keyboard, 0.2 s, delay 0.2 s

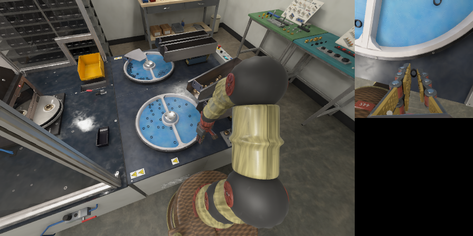R 156 837 420, -2 100 0, 79 1 61, 13. Base. Camera 902, 0 81 58, 100 0 0

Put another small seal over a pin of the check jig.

> d47 f3 w11 q1 x1
